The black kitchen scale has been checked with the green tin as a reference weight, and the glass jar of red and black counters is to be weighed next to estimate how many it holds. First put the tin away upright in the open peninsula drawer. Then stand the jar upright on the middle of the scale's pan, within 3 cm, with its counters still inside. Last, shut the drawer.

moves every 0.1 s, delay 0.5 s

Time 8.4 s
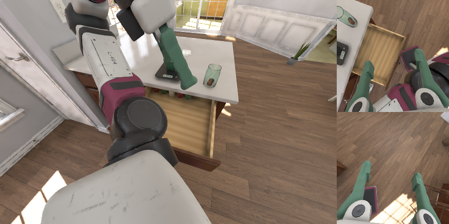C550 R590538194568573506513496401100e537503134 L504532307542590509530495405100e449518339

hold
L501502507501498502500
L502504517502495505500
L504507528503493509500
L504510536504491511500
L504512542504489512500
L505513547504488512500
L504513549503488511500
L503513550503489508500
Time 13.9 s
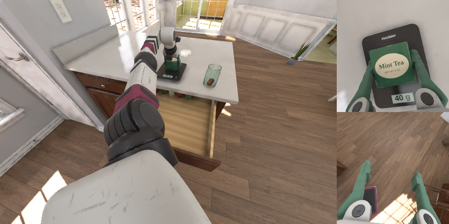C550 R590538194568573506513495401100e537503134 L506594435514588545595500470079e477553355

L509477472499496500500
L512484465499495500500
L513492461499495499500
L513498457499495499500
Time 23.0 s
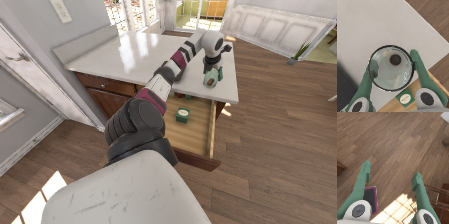C550 R590538194568573506513495401100e537503134 L561589393535588532568500427081e494566352

L494475504500498500500
L485469511501494500500
L476472518501489500500
L468481526500485500500
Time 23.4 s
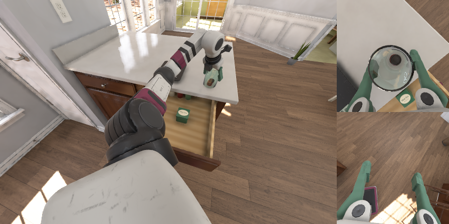C550 R590538194568573506513495401100e537503134 L561589393534588532568500427080e494566352

L464491531500484500500
L462497533500484500500
L461499532501484500500
L461499530501484500500
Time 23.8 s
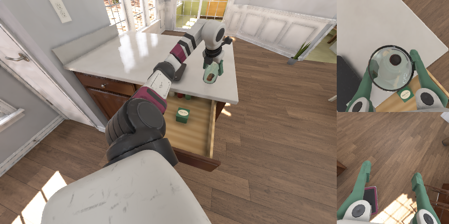C550 R590538194568573506513495401100e537503134 L558580395533588533571500429080e493560353

L460500528501485500500
L460500528501486500500
L461501527500487500500
L463501524500489501500
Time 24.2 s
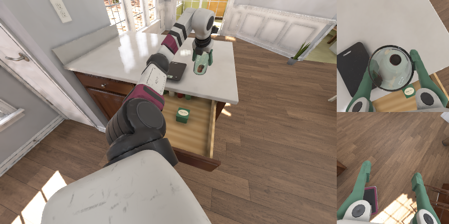C550 R590538194568573506513495401100e537503134 L543575408525589539585499448080e487554354

L466502521501492501500
L471504518501493500500
L477506514501495500500
L484509510501497501500
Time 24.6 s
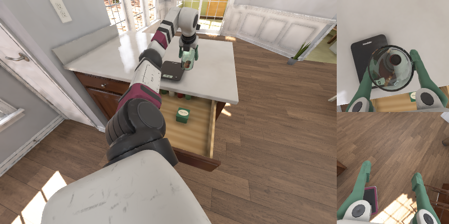C550 R590538194568573506513496401100e537503134 L526576421515588544595499469080e481550355

L491508507
hold
L500499499
hold
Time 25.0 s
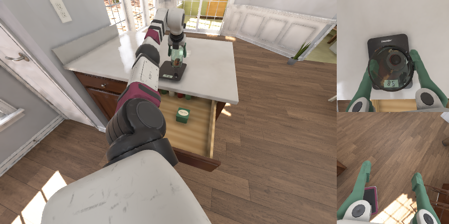C550 R590538194568573506513495401100e537503134 L511578431509589546598499483080e480546355

hold
L500505499
L500511500
L500510500
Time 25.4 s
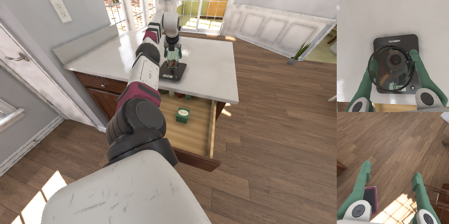C550 R590538194568573506513495401100e537503134 L506581435507588547599500485080e480546355

L500506500
L500502499
hold
hold
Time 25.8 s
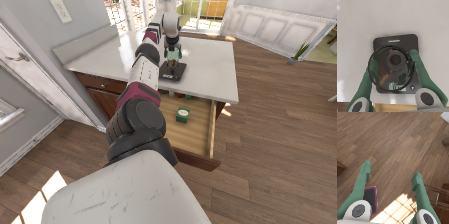C550 R590538194568573506513495401100e537503134 L506582434507588547599500485080e479546355

hold
L500502500500500500520
hold
hold
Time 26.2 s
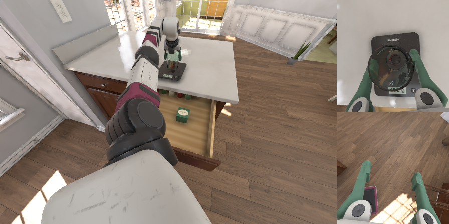C550 R590538194568573506513496401100e537503134 L506585435507588547599500485080e479548355

hold
hold
L500501501
hold
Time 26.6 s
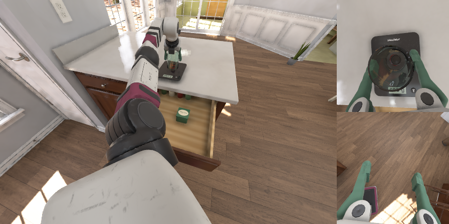C550 R590538194568573506513496401100e537503134 L506585435507588547599500485080e479548355

hold
L500491499
L500478498
L499465494501500499500
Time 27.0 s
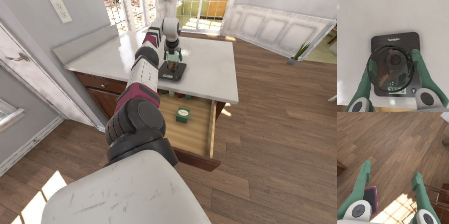C550 R590538194568573506513495401100e537503134 L506585434507588547599500485092e479549355

L499456489501500498500
L500462479497499497500
L502478464490496495500
L505495454485495496500
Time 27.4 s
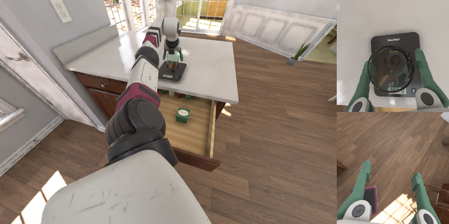C550 R590538194568573506513496401100e537503134 L506585435507588547599500485100e479548355

L506508451482495498500
L506516449481496499500
L506520448482497501500
L506520447483498502500
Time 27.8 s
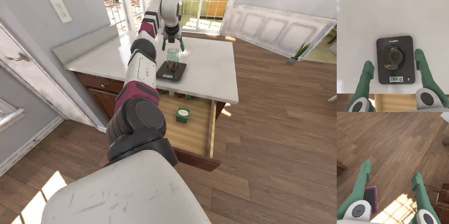C550 R590538194568573506513495401100e537503134 L506568429509588546599497486100e476542354

L506520446484500502500
L506520446485502503500
L506519447486504503500
L506518447485506503500
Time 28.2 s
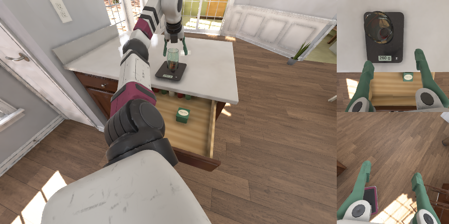C550 R590538194568573506513495401100e537503134 L508569408510596525599491495100e469543353

L505517447485508502500
L503516446485509502500
L502514445485510502500
L501512446485512501500
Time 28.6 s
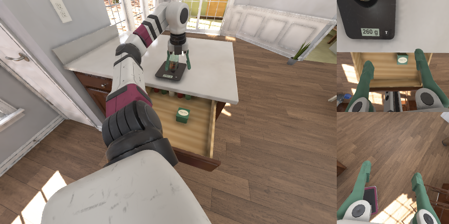C550 R590538194568573506513495401100e537503134 L511577385506600505600494497100e463546352

L500511447485513500500
L498511449486513499500
L495509452486513499500
L495509452486514498500
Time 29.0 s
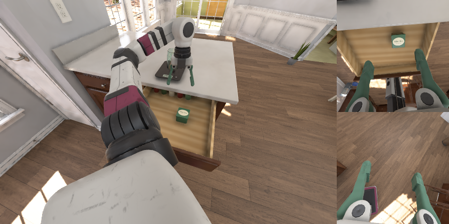C550 R590538194568573506513495401100e537503134 L513585362501599485599497486100e460549351

L496510452487513496500
L498511452487512493500
L501512451487510490500
L504513450487507488500
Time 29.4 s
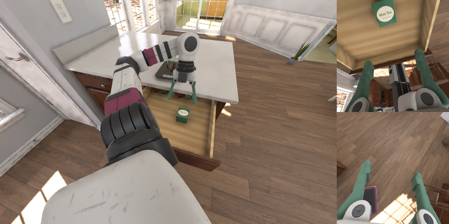C550 R590538194568573506513495401100e537503134 L513589342496595468596495471100e459556351

L505514451487505487500
L505516452487502485500
L506517454489499484500
L506518458491497484500
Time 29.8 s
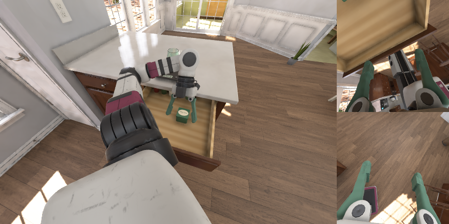C550 R590538194568573506513495401100e537503134 L511594318492587451586481453100e460567350

L507520462493494484500
L508522469497492484500
L508523477501491484500
L507522487505492486500
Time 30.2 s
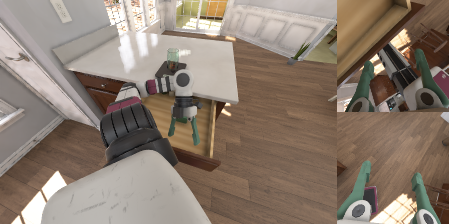C550 R590538194568573506513495401100e537503134 L512601297503577437576457451100e457581344

L506519497508494489500
L506516504510497491500
L507512509511500493500
L507509513512502494500
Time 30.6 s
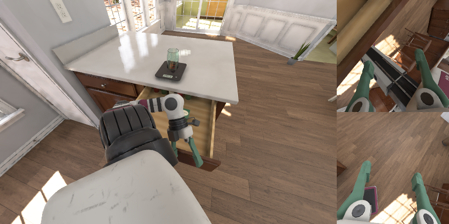C550 R590538194568573506513495401100e537503134 L515609282522569431568438460100e448595330

L507508516512503494500
L508508518511505495500
L508507520511507495500
L509507522512508495500
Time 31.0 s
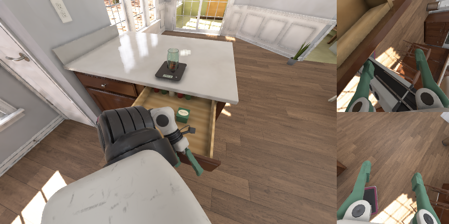C550 R590538194568573506513496401100e537503134 L518618278543569442557429459100e439599319

L509507523514509496500
L509507525515510496500
L510507529516510496500
L512508533517510498500
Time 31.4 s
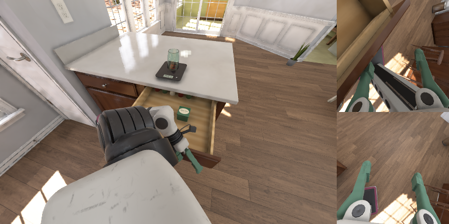C550 R590538195568573506513496401100e538504136 L520621284547575453551434444100e439597323

L514508539518509498500
L516509545518507498500
L519510551519505498500
L521510554519503499500
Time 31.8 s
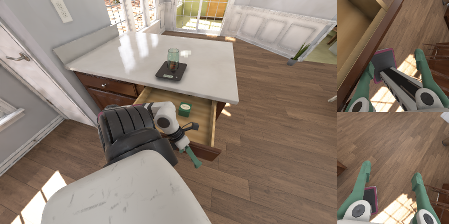C550 R590538194568573506513496401100e538503135 L522624292547581465540445427100e441593327

L522510556518501499500
L522509557516500499500
L522508556514499499500
L521507553513498499500
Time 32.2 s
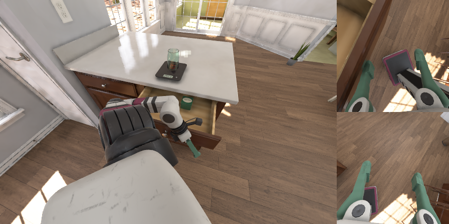C550 R590538194568573506513496401100e538503135 L525627304546586478531461413099e444589333

L519507548511497498500
L518506544510497498500
L516505540508497499500
L514504536507497499500
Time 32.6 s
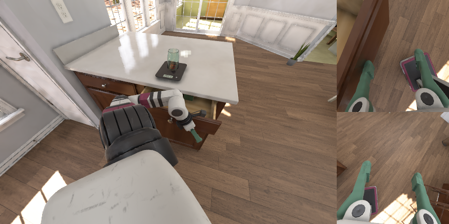C550 R590538194568573506513496401100e538503135 L533631329546589502530486406099e450589336

L513504533506498498500
L512503530506498498500
L510502526505498499500
L508502520
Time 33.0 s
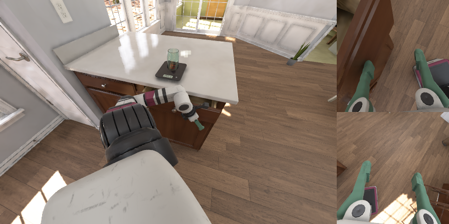C550 R590538194568573506513496401100e537503135 L540634348547586518535501406099e455591338

L505501513
L505501513
hold
L505501512502502500500
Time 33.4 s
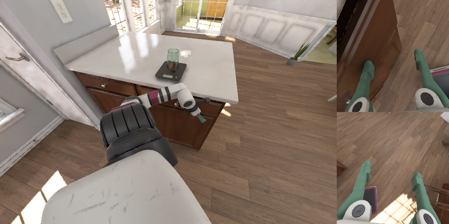C550 R590538195568573506513496401100e537503135 L545635361548583528540508409099e460593338

R502500506
hold
L502501505
L498501492501503501500
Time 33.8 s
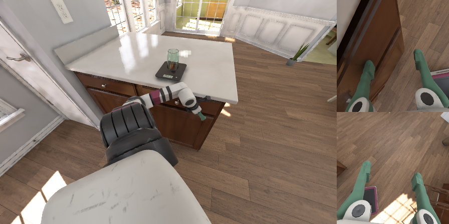C550 R590538195568573506513496401100e537503136 L546635365547583530542509410096e462593340

L493499477500502501500
L488494464499501501500
L487486459499501500500
R499500497 L488481462500501499500
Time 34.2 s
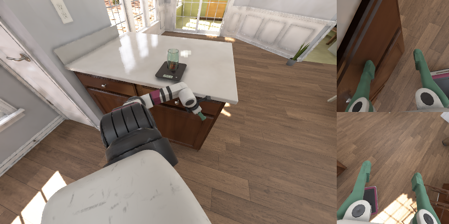C550 R590538195568573506513496401100e537503136 L546635365547583530542509410096e462593339

L491480469501501499500
R501500502 L493482477501502499500
L495487485501501499500
L497494493
